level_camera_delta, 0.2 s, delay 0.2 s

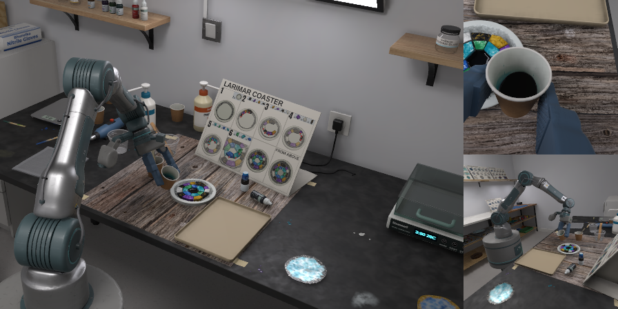R -174 962 1528, 42 83 -37, -70 4 -71, 52. Base. Camera 1034, 3 49 87, 100 -5 0

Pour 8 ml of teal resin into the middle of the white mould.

R528496534511500511499 B500500500
